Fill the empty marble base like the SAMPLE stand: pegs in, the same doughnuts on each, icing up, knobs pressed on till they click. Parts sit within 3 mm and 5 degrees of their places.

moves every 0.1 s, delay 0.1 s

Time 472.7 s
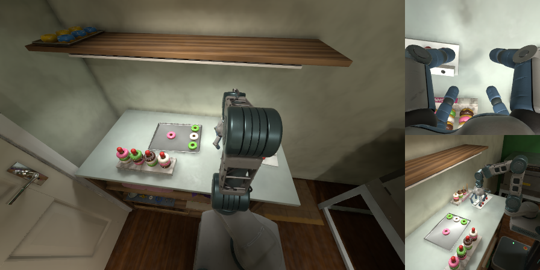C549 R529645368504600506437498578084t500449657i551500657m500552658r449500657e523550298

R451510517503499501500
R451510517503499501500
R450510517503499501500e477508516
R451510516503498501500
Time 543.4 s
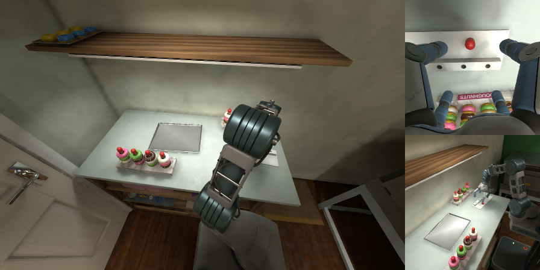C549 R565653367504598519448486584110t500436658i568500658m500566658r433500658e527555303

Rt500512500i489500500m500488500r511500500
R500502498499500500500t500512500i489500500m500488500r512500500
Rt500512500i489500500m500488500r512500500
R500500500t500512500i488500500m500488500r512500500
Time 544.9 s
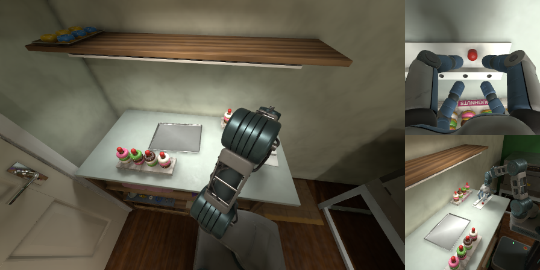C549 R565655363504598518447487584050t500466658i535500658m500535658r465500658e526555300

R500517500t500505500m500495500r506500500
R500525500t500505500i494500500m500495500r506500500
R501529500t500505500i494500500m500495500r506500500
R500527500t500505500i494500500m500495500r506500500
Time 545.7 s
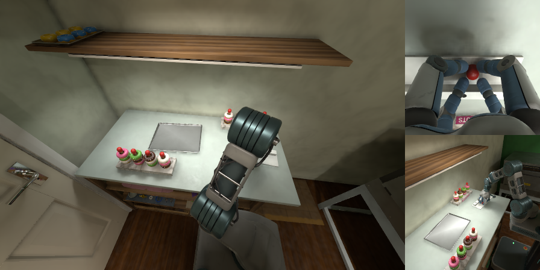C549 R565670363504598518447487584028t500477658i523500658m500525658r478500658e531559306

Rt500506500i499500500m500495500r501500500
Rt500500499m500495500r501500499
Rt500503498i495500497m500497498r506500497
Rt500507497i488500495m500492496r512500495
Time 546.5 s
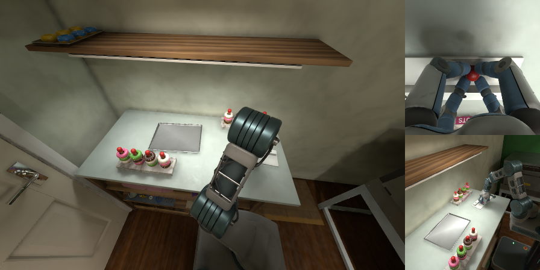C549 R565670363504598518447487584017t500482657i518500658m500519657r482500658e531559306

R504472508
R508475517
R517480522
R525484521499500499500
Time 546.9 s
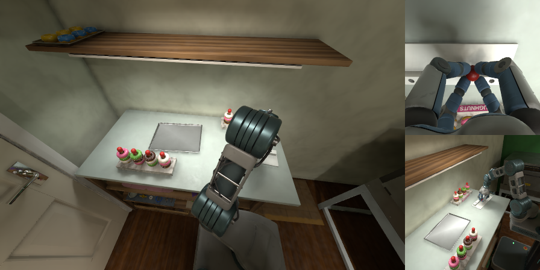C549 R567660367505598518447487584017t500482657i518500658m500519657r482500658e530557305

R531491514
R534499507500500499500
R529499512
R521493524e514510516
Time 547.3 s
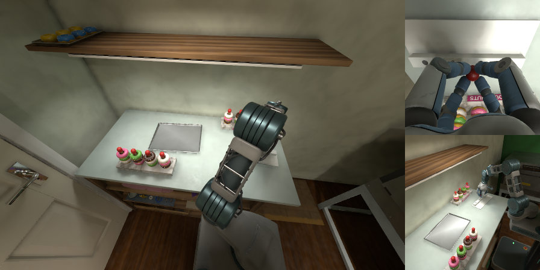C549 R579656373506598517447488584017t500482657i518500658m500519657r482500658e536559311

R513486537e512514522
R507481546e511512526
R503479550
R502479550
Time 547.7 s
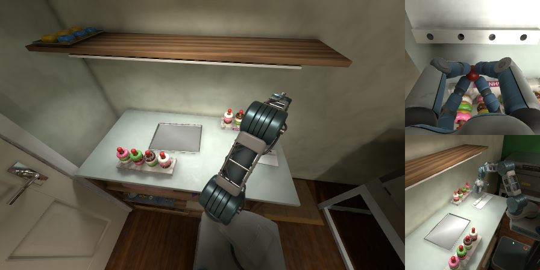C549 R585651388506598517447488584017t500482657i518500658m500519657r482500658e542564320

R500477550
R499477550501500501500
R498478550
R499478549
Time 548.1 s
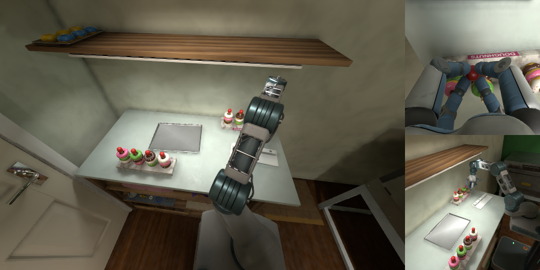C549 R585641409506598517447489584017t500482657i518500658m500519657r482500658e548570334

R498481542
R498486532
R499492519
hold
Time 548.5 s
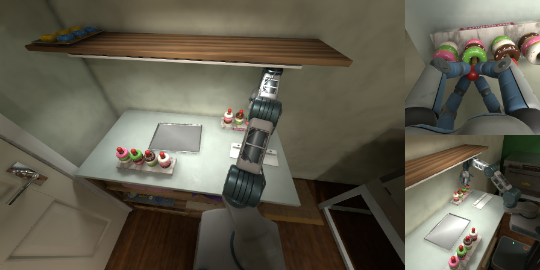C549 R584633426505598517447488584017t500482657i518500658m500519657r482500658e556579348

hold
R500499500501500501500
hold
hold
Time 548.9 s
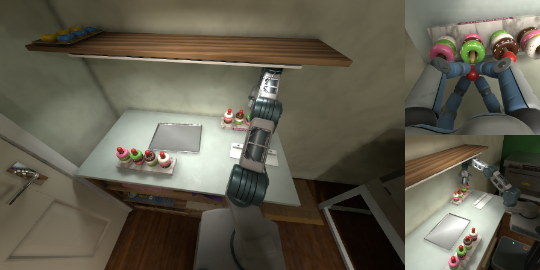C549 R584632428505598518447488584017t500482657i518500658m500519657r482500658e558580350

hold
hold
R500507500
R500513499
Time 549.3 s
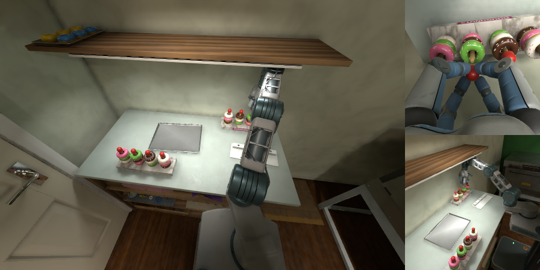C549 R584633428504598518447487584017t500482657i518500658m500519657r482500658e559580349

R499513499e494505499
R500509500
R500507500
R500508500
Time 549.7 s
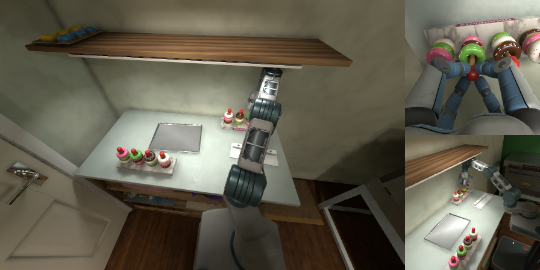C549 R584637428504598518447487584017t500482657i518500658m500519657r482500658e557581349

R500509500
R500510500
R501510500
hold
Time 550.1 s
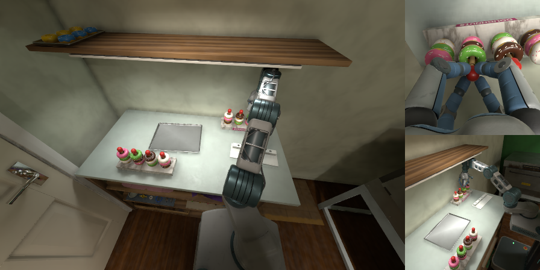C548 R584639429505598519447486584017t500483657i518500658m500519657r482500658e556581350

hold
hold
R500501501
R500492501
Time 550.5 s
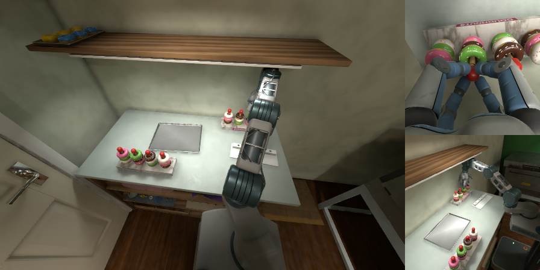C548 R584639429505598519447486584017t500483657i518500658m500519657r482500658e556581349

R501485501t500509496m499484492
R500480500
R500487499
hold
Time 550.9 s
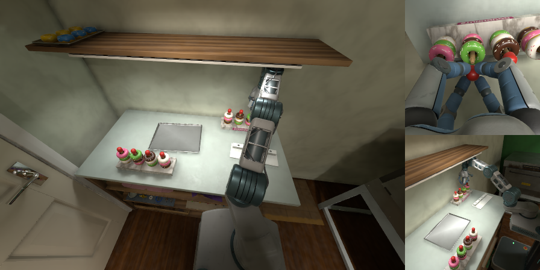C549 R584633429504598518447487584017t500483657i518500658m500519657r482500658e558580350

hold
R501507500
R501513500
R500513499
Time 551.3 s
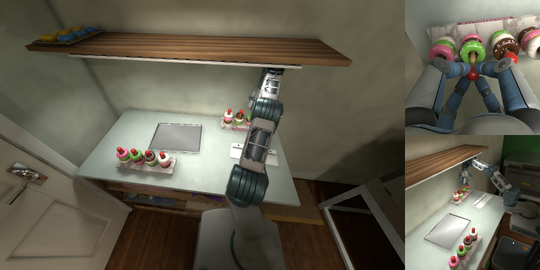C549 R584635428504598518447487584017t500482657i518500658m500519657r482500658e558580349

R500509499
R500508500
R501508501
R500508500
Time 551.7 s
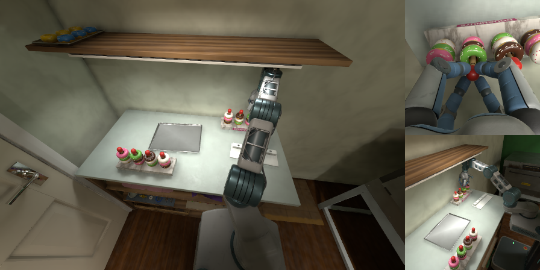C549 R584639428504598518447487584017t500483657i518500658m500519657r482500658e557581349

R499510499
R500510500
hold
R501510500
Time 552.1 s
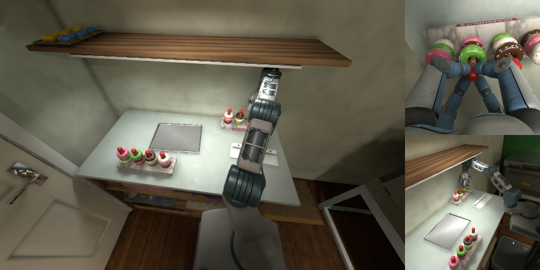C549 R584639429505598519447486584017t500483657i518500658m500519657r482500658e557581349

hold
R500508500
R500501501
R500492501
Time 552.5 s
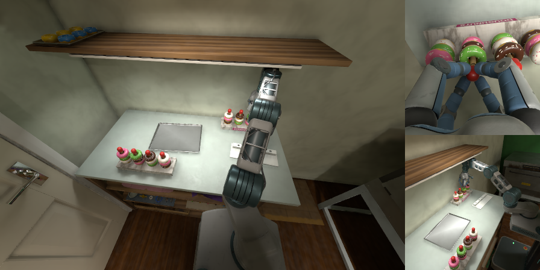C549 R584639428504598519447486584017t500483657i518500658m500519657r482500658e557581349

R500485501t500510495m500485492
R500481500
R500488500
R500496501
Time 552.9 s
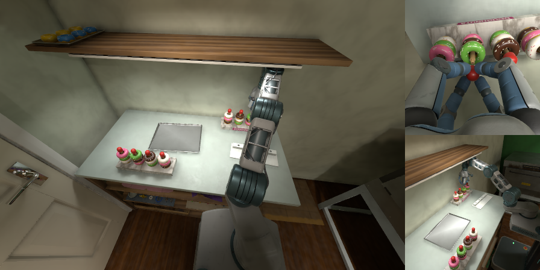C549 R584633428504598518447487584017t500483657i518500658m500519657r482500658e558580349

hold
hold
R500507499
R500513499
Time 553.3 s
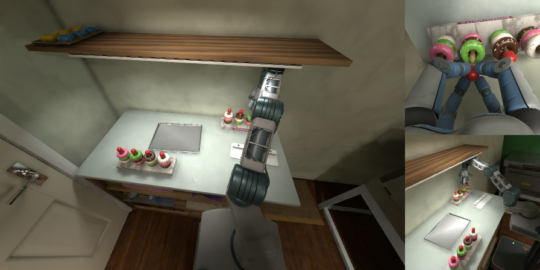C549 R584633429504598518447487584017t500483657i518500658m500519657r482500658e559580349

R500512499
R500509499e496505500
R500508499
R500508500
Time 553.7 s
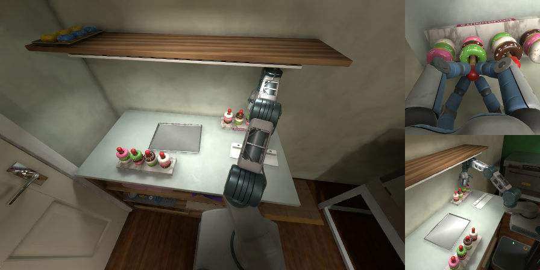C549 R584638428504598518447487584017t500483657i518500658m500519657r482500658e557581349

R501509500
R501508500
R499505500
hold
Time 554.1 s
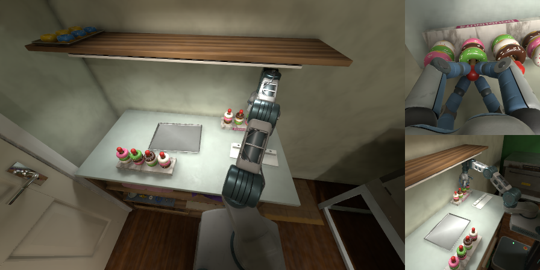C549 R584641428504598518447487584017t500483657i518500658m500519657r482500658e556582349

hold
hold
Rt500505498i491500496m500492497r509500496
R500502500t500500501i501500500m500501500r499500500
Rt500498500i502500500m500502500r498500500
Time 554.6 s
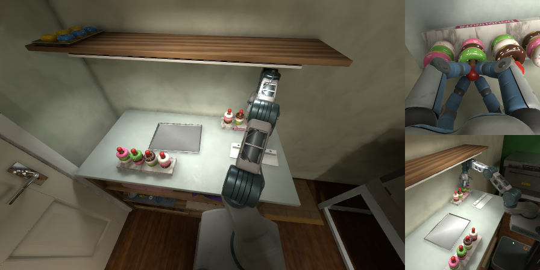C549 R584641428504598518447487584017t500482657i518500658m500519657r482500658e556582349

R500500500t500496500i504500500m500504500r496500500
R500491500t500493499i507500499m500507499r492500499
R501481500t500493500m500507500
R500477500t500496500m500503500r496500500
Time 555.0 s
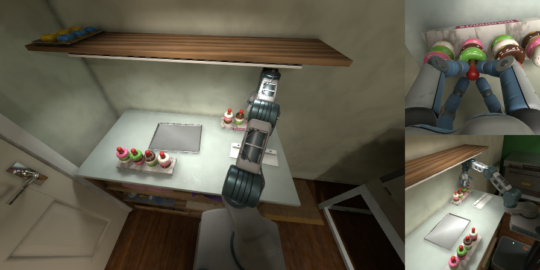C549 R584640428504598518447487584027t500478658i523500658m500523657r477500658e556582349

R500480500t500499500i501500500r499500500
R500489500r501500500
R500496500
hold
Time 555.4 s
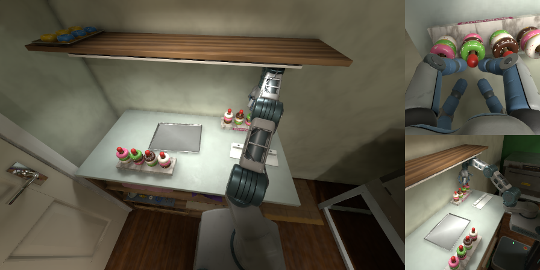C549 R584632428504598518447487584033t500474657i526500657m500527657r473500657e558580349

hold
R514502497t500505500i495500500m500496500r505500500
R529504494500500499500
R539505493500500499500t500505500i495500500m500495500r505500500
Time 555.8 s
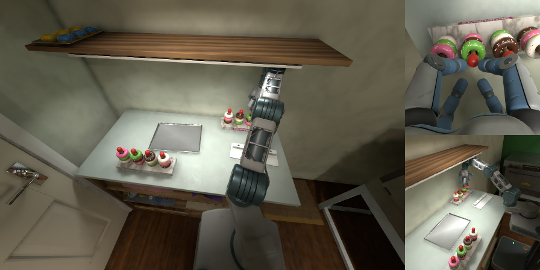C549 R586632428504598518447487584031t500475657i525500657m500526657r475500657e560580349

R538504493t500505500i495500500m500495500r505500500
R527504495500500499500t500505500i495500500m500495500r505500500
R515504497t500505500i495500500m500495500r505500500
R503504500t500505500i495500500m500495500r505500500
